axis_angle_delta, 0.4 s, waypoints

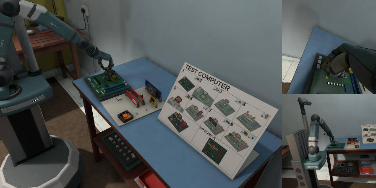R 139 536 67, -17 7 -98, 42 91 0, 12, tips 16 33 124, 21 62 125, 4 58 124. Base. Camera 1206 -12 735, -64 49 -59, 61 79 0

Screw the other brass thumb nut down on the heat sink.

position: 0.0 0.1 0.1; rotation: 0.65 -0.49 0.59 0.3; gripper: 1.1; thumb: 0.0 -0.1 0.0; index: 0.0 0.1 0.0; middle: 0.0 0.1 0.0
base: 0.0 0.0 0.0
